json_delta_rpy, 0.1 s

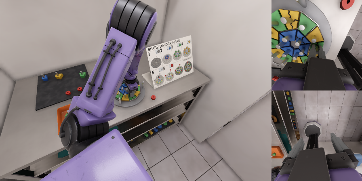R 388 -171 385, 0 0 -100, 0 -100 0, 94. L 372 459 58, 0 0 -100, -23 -97 0, 12. Base. Head 52 48. Camera 99 62 629, 41 53 -74, 79 -62 0

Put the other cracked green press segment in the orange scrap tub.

{"left": {"position": {"x": 0.0, "y": 0.0, "z": 2.4}, "grip": 0.00}}
